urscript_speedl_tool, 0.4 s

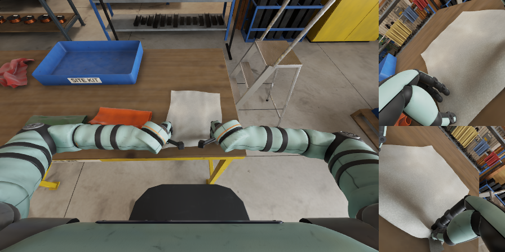R 96 532 269, -3 100 -4, 0 4 100, 0, tips 12 32 105, 18 40 105, 4 40 105. L -84 534 269, 3 100 -3, -1 -3 -100, 30, tips 10 -18 104, 21 -60 107, 2 -61 107. Base. Head 0 55. Camera 556, 0 86 52, 100 0 0

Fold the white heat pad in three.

speedl(in_tool([0.000, 0.000, 0.000, 0.00, 0.00, 0.00]), a=5) # right
rq_move(255) # right
set_thumb([0.000, 0.000, 0.000]) # right
set_index([0.000, 0.000, 0.000]) # right
set_middle([0.000, 0.000, 0.000]) # right
speedl(in_tool([0.004, 0.006, -0.004, 0.03, -0.04, 0.02]), a=5) # left
rq_move(126) # left
set_thumb([0.003, -0.003, 0.000]) # left
set_index([-0.007, -0.007, -0.002]) # left
set_middle([0.001, -0.009, -0.002]) # left
set_base([0.000, 0.000, 0.000])
set_head([0.00, 0.00])
